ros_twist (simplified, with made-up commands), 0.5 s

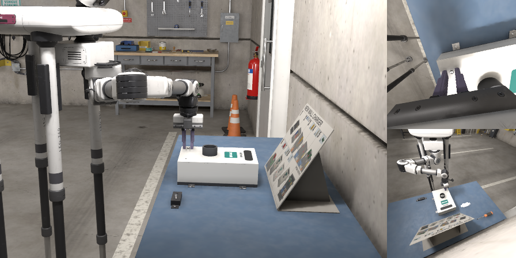R 546 81 101, 0 1 -100, 97 23 0, 18. Base. Camera 1007 -1517 584, -26 94 -24, 96 27 1

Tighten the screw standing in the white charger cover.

twist: {linear: {x: 0.000, y: 0.001, z: 0.000}, angular: {x: 0.00, y: -0.01, z: 2.07}}
gripper: {position: 0.018}
cmd_vel: {linear: {x: 0.000, y: 0.000}, angular: {z: 0.000}}
